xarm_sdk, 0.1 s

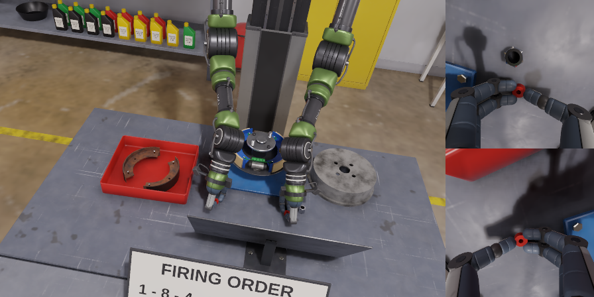R 605 -118 850, -3 1 -100, -97 25 4, 9, tips 0 -14 129, 12 13 131, -12 12 131. L 606 113 850, -3 -1 -100, 97 23 -3, 9, tips 0 14 128, 12 -13 131, -12 -11 130. Base. Camera 1408 -45 1821, -74 -6 -67, -15 99 7
right.set_servo_cartesian([604.8, -118.2, 850.3, 177.9, 0.2, -104.2])
right.set_gripper_position(59)
right.move_thumb(0.0, -13.5, 128.5)
right.move_index(11.5, 13.1, 130.8)
right.move_middle(-11.5, 11.5, 130.6)
left.set_servo_cartesian([605.8, 112.7, 850.5, -178.2, 0.3, 103.1])
left.set_gripper_position(59)
left.move_thumb(0.0, 13.7, 128.3)
left.move_index(11.5, -13.4, 130.5)
left.move_middle(-11.5, -10.7, 130.2)
base.move(0.0, 0.0, 0.0)

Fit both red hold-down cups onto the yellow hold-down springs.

right.set_servo_cartesian([604.2, -118.3, 849.1, 177.8, 0.2, -104.3])
right.set_gripper_position(0)
right.move_thumb(0.0, -10.5, 127.3)
right.move_index(11.5, 9.7, 129.5)
right.move_middle(-11.5, 10.1, 129.7)
left.set_servo_cartesian([605.8, 112.7, 850.1, -178.2, 0.3, 103.1])
left.set_gripper_position(0)
left.move_thumb(0.0, 9.9, 127.5)
left.move_index(11.5, -9.9, 129.2)
left.move_middle(-11.5, -8.6, 129.2)
base.move(0.2, 0.0, 0.0)
